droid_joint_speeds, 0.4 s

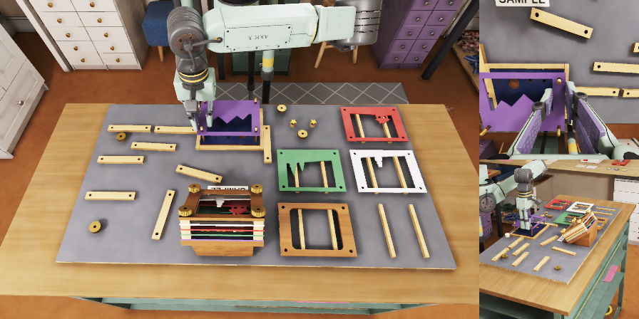R joints -43 112 65 129 58 94 -78, 510 -161 941, 1 -1 -100, -23 -97 1, 21. Torso joints 576. Base. Camera 997 -160 1508, -52 10 -85, 22 98 -2

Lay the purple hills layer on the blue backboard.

[0.00, -0.02, 0.05, 0.04, 0.05, -0.04, -0.01, 0.87, 0.000, 0.000, 0.000, 0.000]
